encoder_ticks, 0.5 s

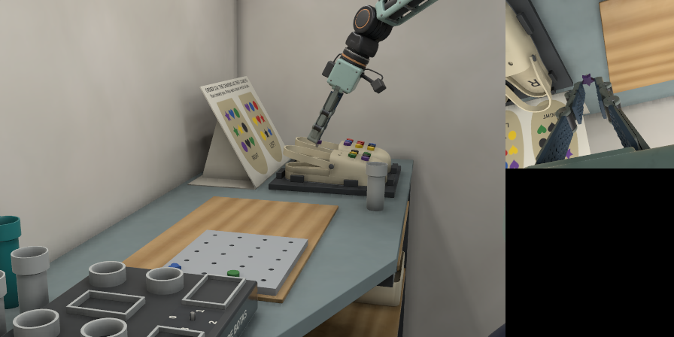R joints 16 10 -15 109 24 41 -45, 516 -202 168, 44 0 -90, 0 100 0, 20. Torso joints 234. Base. Camera 258 1241 401, 27 -94 -21, -96 -28 0
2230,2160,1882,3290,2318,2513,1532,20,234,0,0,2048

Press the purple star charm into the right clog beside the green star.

2387,2226,1855,3232,2433,2573,1291,9,234,0,0,2048
